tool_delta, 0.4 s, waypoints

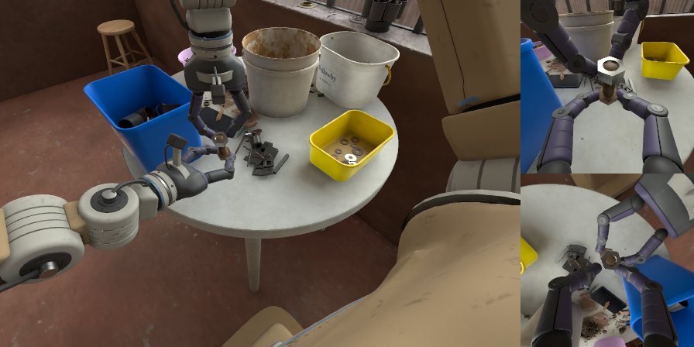R -74 296 359, -3 100 0, -99 -3 -15, 18, tips 0 -17 145, 0 18 146. L -78 350 353, 51 31 80, 84 2 -54, 20, tips 0 19 145, 0 -17 145. Camera 450, 0 76 65, 100 0 0

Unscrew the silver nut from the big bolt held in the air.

R501499500500501393482t500507498i500488497 L500499500500500500485t500478490i500530486
